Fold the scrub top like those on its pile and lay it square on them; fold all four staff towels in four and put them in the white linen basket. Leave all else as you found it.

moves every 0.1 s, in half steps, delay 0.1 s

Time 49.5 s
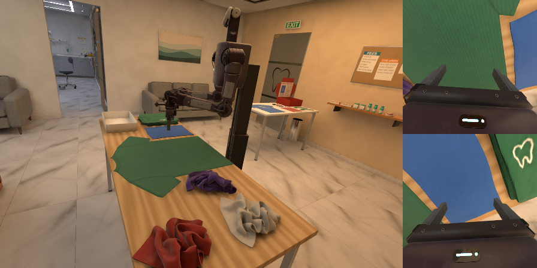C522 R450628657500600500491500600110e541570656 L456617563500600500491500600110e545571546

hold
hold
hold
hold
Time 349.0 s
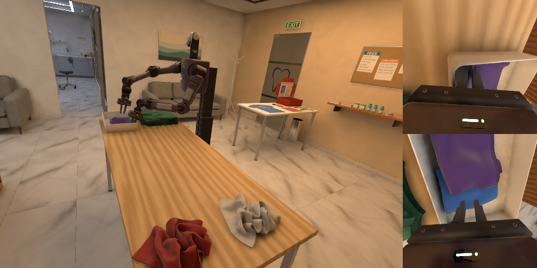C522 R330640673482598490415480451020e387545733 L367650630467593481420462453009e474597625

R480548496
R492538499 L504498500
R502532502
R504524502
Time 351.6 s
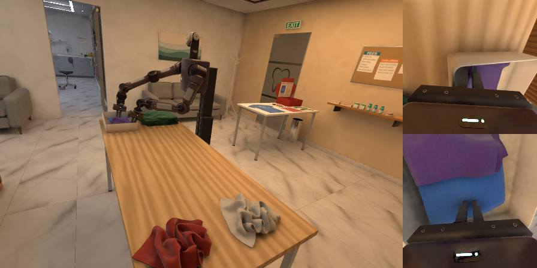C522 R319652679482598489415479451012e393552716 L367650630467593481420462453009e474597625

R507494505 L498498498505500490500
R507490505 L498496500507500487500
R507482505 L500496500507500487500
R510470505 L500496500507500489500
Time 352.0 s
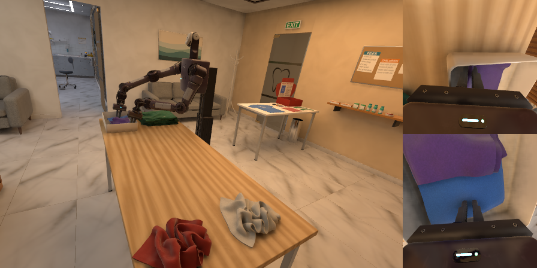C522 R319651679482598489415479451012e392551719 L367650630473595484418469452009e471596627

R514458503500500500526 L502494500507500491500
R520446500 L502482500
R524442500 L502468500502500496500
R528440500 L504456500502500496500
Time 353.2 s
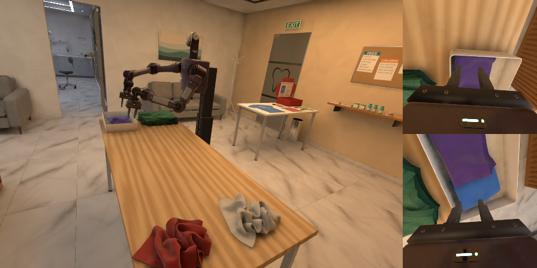C522 R337622678483598494407482470038e386536744 L369627627482598489417479448038e466594625

R545484492499526494500e500486496 L509476485500498498500
R545486492499528494500e497482488 L509480485
R545490492499528494500e497482486 L509480485
R545490492499528494500e497482486 L507480485
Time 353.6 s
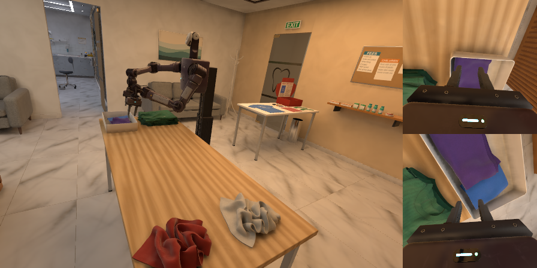C522 R347618676485599497402485488038e385533744 L371622624483598489418480447038e466593623

R545488492499528494500e499480488 L505480486502498500500e494494503
R545490492499528494500e499482488 L507484485e494494505
R543490490497528494500e497482484 L507484485
R543494490499528492500e499484486 L505488486500500498500e494500499
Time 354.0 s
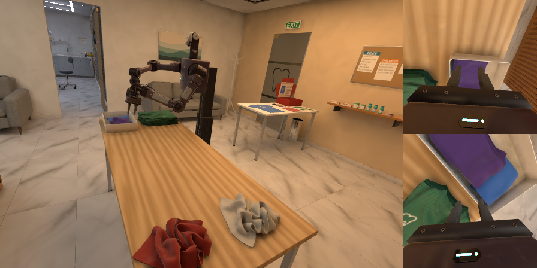C522 R358616674490599499401490512038e385528743 L372618620484598490418480446038e466593622

R543492490499528492500e499482484 L503486484e490492499
R543492490499528494500e499480486 L503488484
R541494488499528494500e499484486 L503490484
R541496488499528494500e500482482 L503492484502500498500
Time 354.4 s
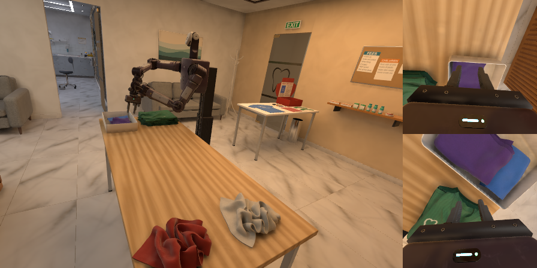C522 R365615672494600500405494531038e385525741 L372615617484598490418481446038e465592622

R541496488499526494500e501484484 L503492484
R541496486497526494500e501488488 L501494484
R537498489499526494500e501486486 L499496484500498500500
R524498494500516496500e501490488
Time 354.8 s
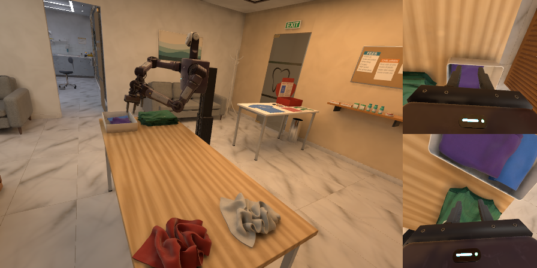C522 R375614669499600500415499552038e385520738 L372614613486598490418483445038e464592621

R510498497 L502498498
hold
hold
hold
hold
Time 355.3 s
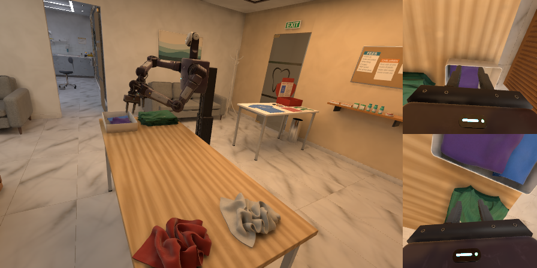C522 R377614668500600500417500556038e385520737 L371614613486598490418483445038e464592621

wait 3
B500501500
B500504501
B499509502
B498513503
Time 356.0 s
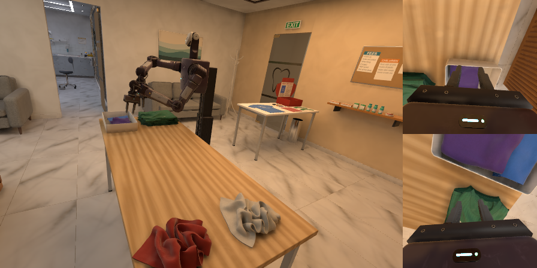C522 R377614668500600500417500556038e386520735 L372614612486598490418483445038e465592619

B498518504
R506498497 L506498497 B498522506
B497526507
B497530507
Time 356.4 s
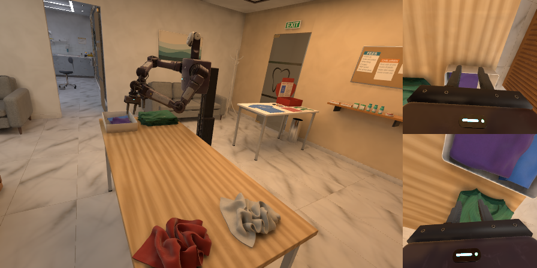C522 R381614660500600500416500555038e388520728 L376614604486598490419483444038e469592613

B497534508
B496538509
B495541510
B495545511
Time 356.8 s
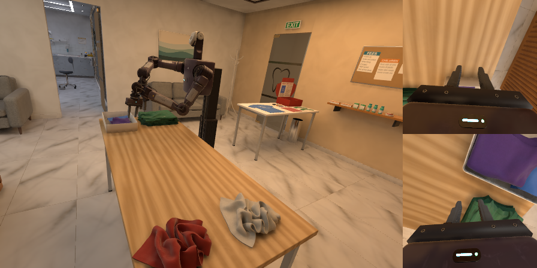C522 R389614642500600500415500552038e395520708 L386614585486598490421483441038e480592595

B495548512
B494552512
B494555513
B494557514
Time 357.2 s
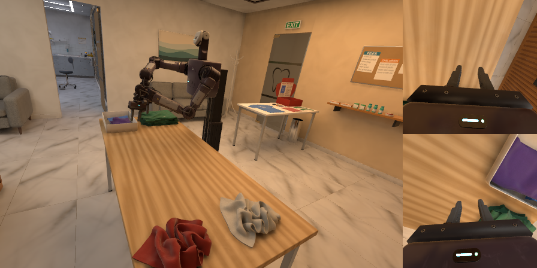C522 R399614621500600500413500549038e402520690 L398614565486598489423483439038e490592580

B493559514
B493561514
B493564515
B493565516
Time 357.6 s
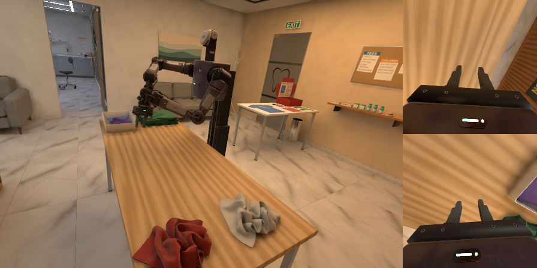C522 R414614594500600500411500546038e414520663 L415614538487598489425483436038e506592556

B492567516
B492568517
B492569517
B492569517
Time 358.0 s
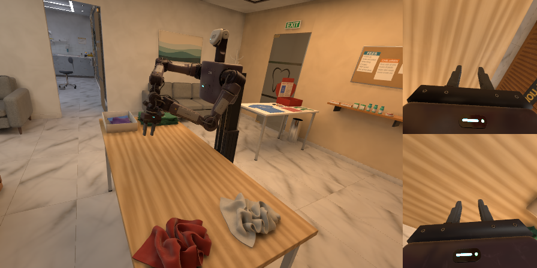C522 R432614563500600500409500541038e429520632 L436614507488598488429483432038e526592531

B492570517
B492570517
B492569516
B492568516
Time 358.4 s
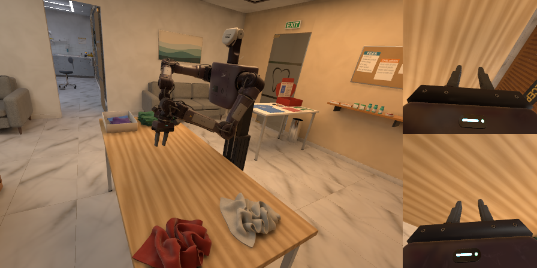C522 R453614533500600500407500536038e446520601 L460614477488598487432483428038e549592505

B492568516
B492567516
B493566516
B493564516
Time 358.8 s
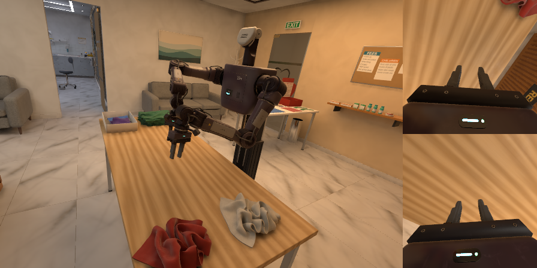C522 R478614501500600500405500531038e469520565 L488614445489598487436483425038e578592476

B493562515
B493559514
B493557514
B494555513
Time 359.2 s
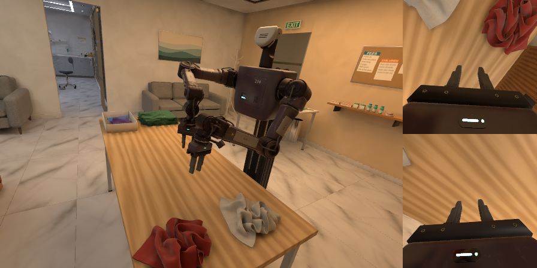C522 R496614478500600500404500527038e483520546 L509614423489599487439483422038e594592460

B494552512
B495549512
B495545511
B496542510
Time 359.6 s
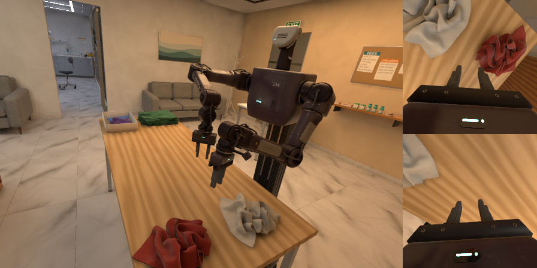C522 R515614458500600500403500524038e499520525 L530614403490599486442483420038e613592443

B496538509
B496535509
B496531508
B497527506
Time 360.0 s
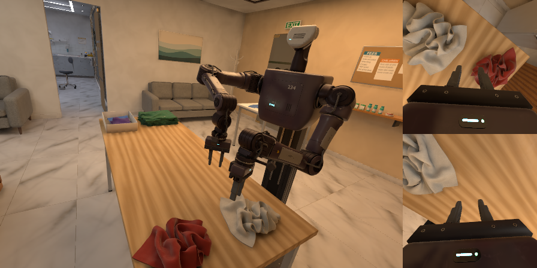C522 R531614441500600500402500520038e514520507 L547614388490598486445483418038e631592429

B498522505
B499518504
B499513503
B499509502
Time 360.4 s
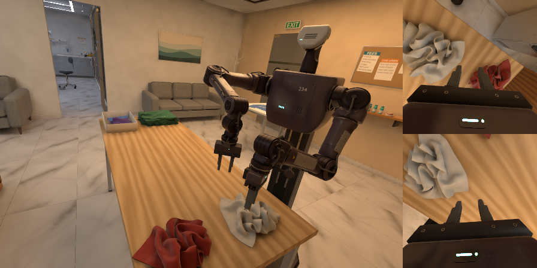C522 R539614434500600500402500519038e519520501 L555614381490598486446483417038e637592425

B499505502
hold
hold
hold
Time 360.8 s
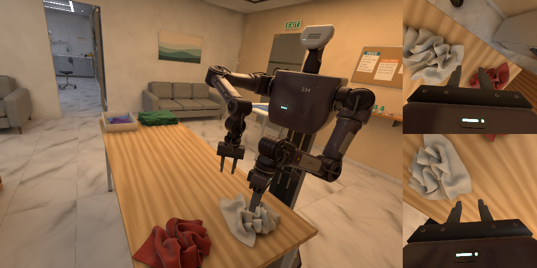C522 R541614432500600500402500519038e521520499 L558614379490598486447483417038e640592423

hold
hold
hold
R506530503e503506492 L508530503504500498497
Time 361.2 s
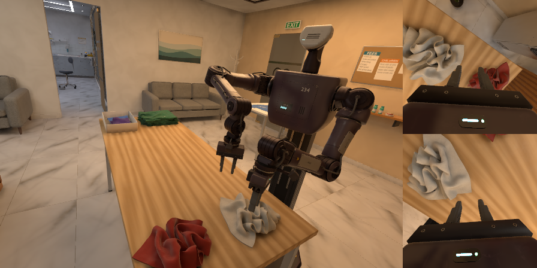C522 R540614432500600500402500519038e521520499 L558614379491598485447483417038e639592423

R507564505e505526486 L512564503508500495500
R507576505500498500500e505538484 L514578503509500493500
R507576505 L514576503509502493500
R509576507 L514576505510502495500
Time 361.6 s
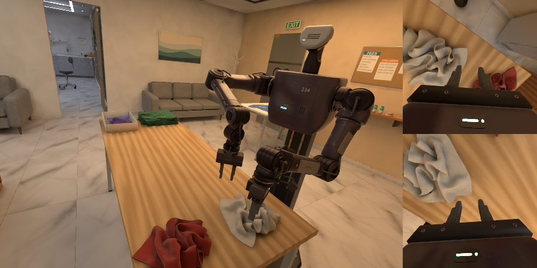C522 R541625433500600500402500518038e522524497 L559625379494599490446489416038e640593426

R509576507498498502500 L514576505510500495500
R509574505 L514574505510500495500
R509568507500498500500 L514568503508500495500
R506540503e509522489 L510542503
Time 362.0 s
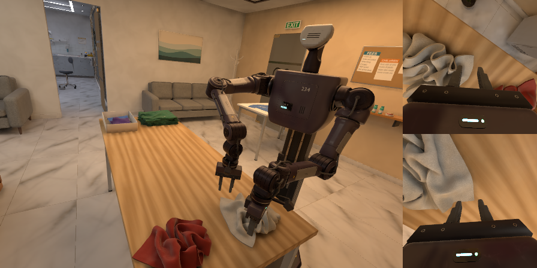C522 R543644434500600500401500517038e524536494 L563644380499600499445499416035e639593430

R504512502e505502490 L504512502502500498500
Re502498496
hold
hold
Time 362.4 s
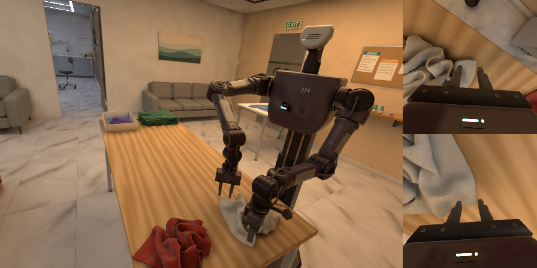C522 R544648434500600500401500516038e525537493 L563648380500600500445501416035e639594429

hold
R498498502
hold
hold
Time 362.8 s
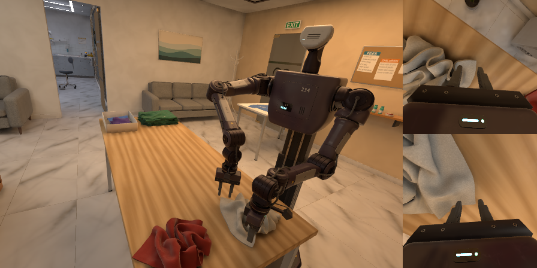C522 R543648435500600500401500516038e525537493 L563648380500600500445501416035e639594430

hold
R500510502500500498500 L500510502
R498522502500502496500 L500520502502500500500
R498528502500502496500 L500526502504500498500
R500526500498502496500 L500526500504500498500
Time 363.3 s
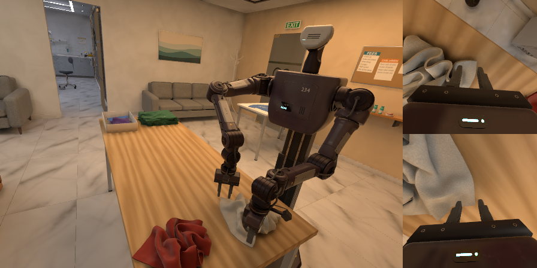C522 R543650435501600500401501517038e525538493 L563650380501600501445501416035e638594430

R500524502498502496500 L502526500504500498500
R500522504500500496500 L502522502504500498500
R502514502 L502512504
hold
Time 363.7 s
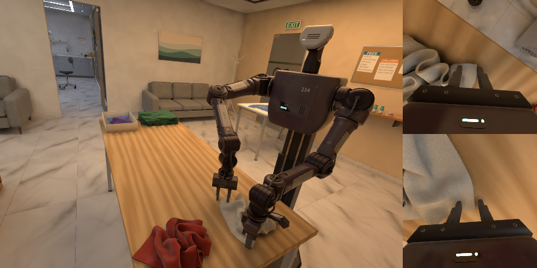C522 R542656435505600499402505518038e525542493 L563656380503600504445505416035e635592429

hold
L502504502
hold
R502502502500500500492 L502504502500500500494
R502504502
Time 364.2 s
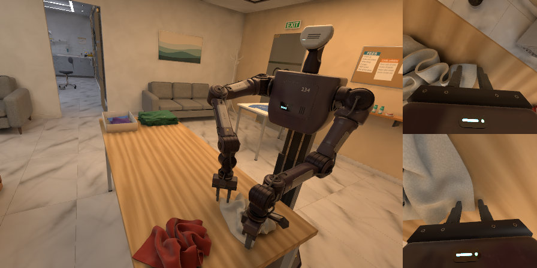C522 R542656435505600499402505518038e525542493 L563656380503600504445505416035e635592429

L502506502500500500494
hold
hold
R500504502
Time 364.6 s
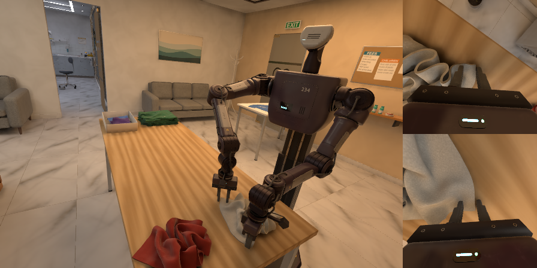C522 R543656435506600499402506517030e525542493 L563656380502600504445505416029e635592429

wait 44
R500504502500502502492 L502504504502500498493
R502504502 L505504506
R506504501500500502490 L507506507500500500490
R508504501 L509504509500500500492
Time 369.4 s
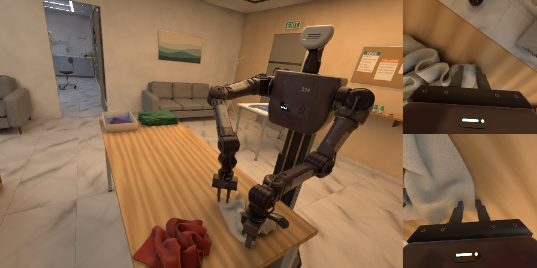C522 R543656435506600499402506518029e525542493 L563656380503600505445505416019e636592429

R510504499 L509504511500502500490
R512504501 L509504509500502500493
R512504501 L509504509
R508504501500500502490 L509504509
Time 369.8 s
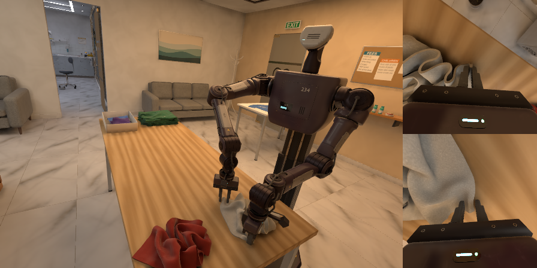C522 R544656434505600499402505518020e526543493 L564656381502600504445505417006e637593430

R510504501500500500490 L507504509
R506504501500500500495 L507504509
R508504501 L507504507
L507504505
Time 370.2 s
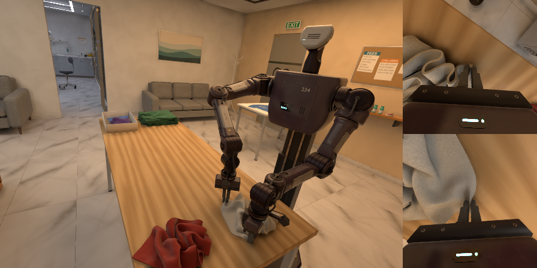C522 R546656434506600498402506518004e526543493 L564656383502600504445505417006e638594431

hold
hold
R500486504503490506490 L504486500496502502500
R494466505501480512500e501468486 L504466498492506505500
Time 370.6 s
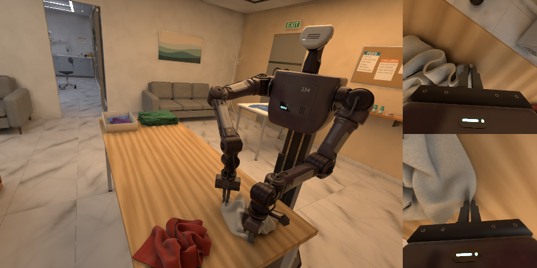C522 R546655434504600499401504515004e526542492 L565655383502600503444504417006e639594431

R490454501501476514500 L504454496491510507495
R490452503501474514500 L504452498491510507500
R490452505501474512500 L502452500491510507500
R486452503499476512500 L500452500489508507500
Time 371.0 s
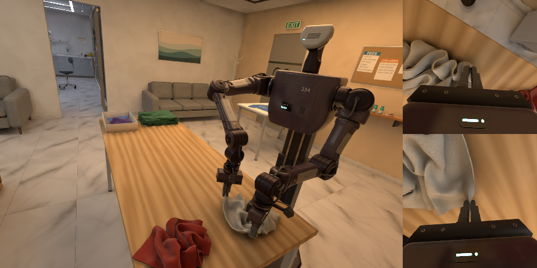C522 R543645434494600499400494496004e525533491 L565645382496600496438495421004e644596432

R486450503497476514500 L502450500489508509500
R488450503497476514500 L502450502489508511500
R488448505495476516500e498456502 L502448502489508511500
R486448505495478516500 L502448502489508509500
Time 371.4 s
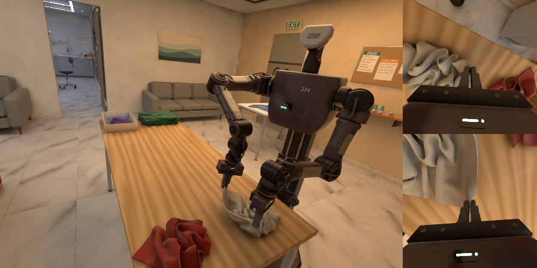C522 R540634435484599495404483479004e524524493 L565634382489599488435484426004e649597432

R486446503495478514500 L502446502489508511500
R486446503495478514500 L502446502489506511500
R486444505495476516500 L502446504489506511500
R484442505495476516500 L504444504487508511500
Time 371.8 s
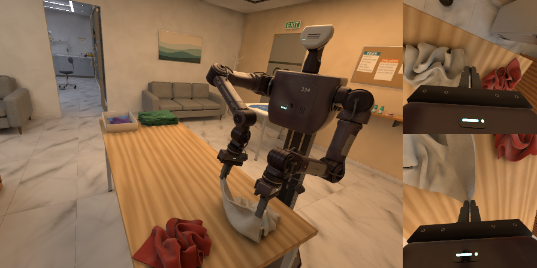C522 R537622435474596488411472464004e523515497 L565622382480596481433472431004e653598431

R486440505495478514500 L504440504487508511500
R486440505495478514500e500456524 L505440506489506511500
R484438505491480517500 L505440510487504513500
R482436506488484519500 L507436513485502515500e524500494
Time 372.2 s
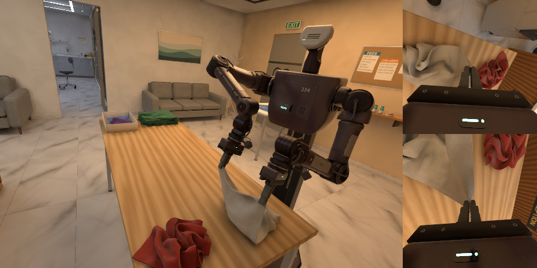C522 R534611436468593480420462453004e522508501 L566611383472593474432462437004e656599430

R481434508486486519500 L510432519483500518500e529498489
R481432508486486519500 L512430523483500518500
R481430508486486519500 L514432525483500518500
R483430508486486519500 L514430527483500518500
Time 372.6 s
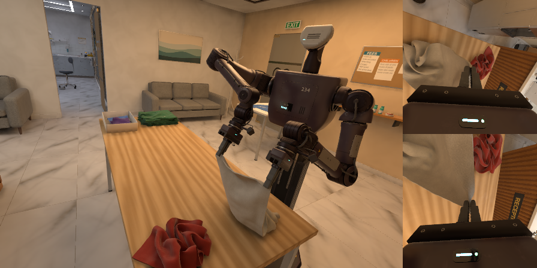C522 R529594438457583465434445449004e521498513 L568594388459583462439445443004e664598425

R488430505486486519500e504472546 L514430523485500517500
R492430505488488519500e508470539 L512430517485500515500
R496430504489492517500e509474533 L509430513485500513500
R500430504489498513500e510474525 L509430509487500513500
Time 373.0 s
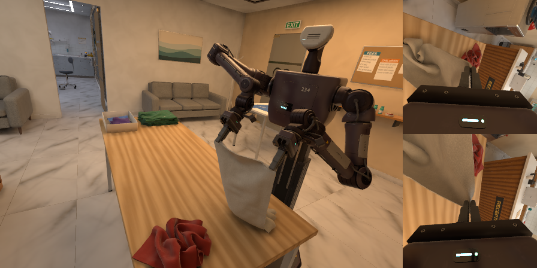C522 R527581439451574455445433449004e522494521 L570581392451575454445433449004e669595418

R504430504489500511500e512474519 L509432507489500513500
R507432505489500511500e514474517 L507432505489500513500
R511432507489500513500e517472515 L507430505489500511500
R511436509489500513500e517474513 L506434503491500511500
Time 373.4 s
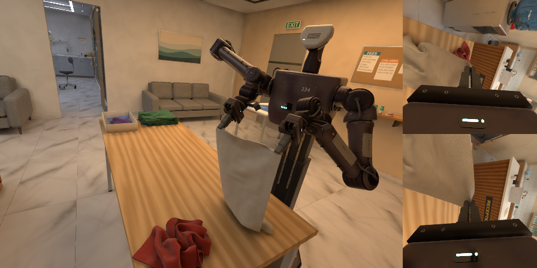C522 R527564440444565448453424456004e526486528 L572564393444565448452424456004e666591410

R509460505 L504458502493500509500
R504486502
hold
hold
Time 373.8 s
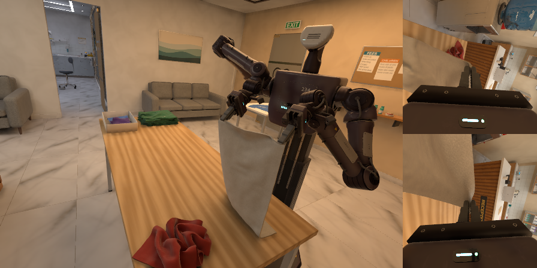C522 R528559440443562446455421458004e527484529 L572559393442561446455421458004e665590408

R502498502498500502500
L502498504
hold
hold
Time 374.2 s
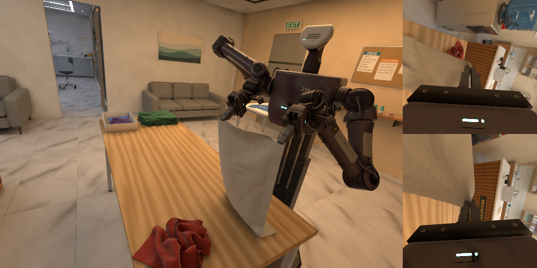C522 R528559440442561446455421458004e527484529 L572559393442561446455421458004e665590408

hold
hold
hold
R502492502e498494500 L502490502e494494505
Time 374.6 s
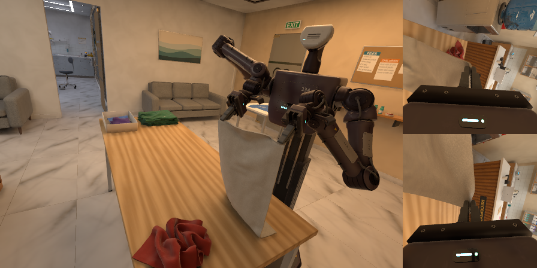C522 R528559440442561446455421458004e527484529 L572559393442562446455421458004e665590408

R502478502e498482500 L502476502e494482505
R502462502e498468500 L502464502e494466501
R502450502e500462502 L502452502e490460499
R502450502e500460502 L502452502e490460501
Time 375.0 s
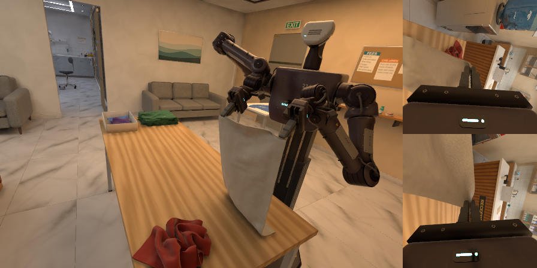C522 R528552440442561446455421458004e528477529 L572552393442562446455421458004e663584408

R502458502e498462500 L502458502e496460500
R502462502e498464498 L502460500e498460500
R502462502e498464498 L502460500e498460500
R502460502e498464498 L502460502e498460500
